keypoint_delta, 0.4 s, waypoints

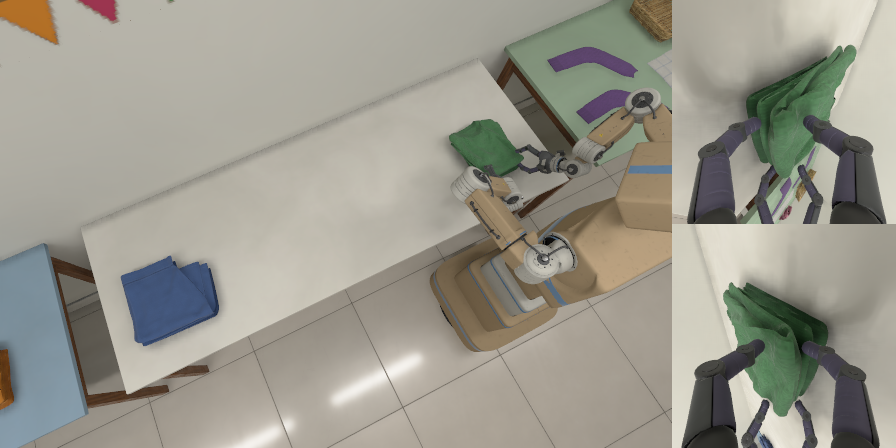R 711 1445 776, -52 67 53, 32 73 -60, 43, tips 0 -31 146, 0 29 146. L 574 1445 704, -2 64 77, -32 -73 60, 49, tips 0 31 146, 0 -35 147. Base. Camera 1512, -2 94 33, 100 2 0

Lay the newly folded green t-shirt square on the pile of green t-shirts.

R500500499499496502502502497t500500500i500504501 L501500499501503497497495503t500501501i500505499 B500500500
